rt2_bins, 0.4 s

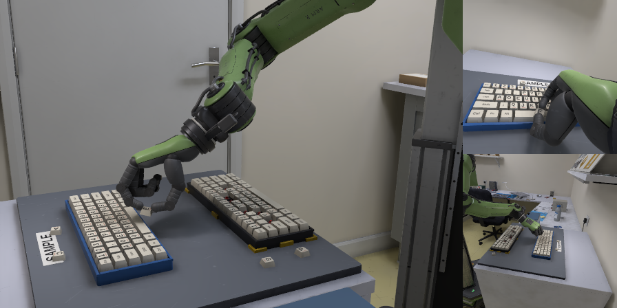R 411 -473 54, 37 0 -93, 44 -88 18, 4, tips 18 32 107, 19 58 108, 6 44 69, -10 41 61. Base. Camera 1012 -24 364, -86 -43 -28, -44 90 1

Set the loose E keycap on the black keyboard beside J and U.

0 101 193 126 140 138 183 255 128 128 128 128 128 128 128 128 128 128 128 128 128 128 128
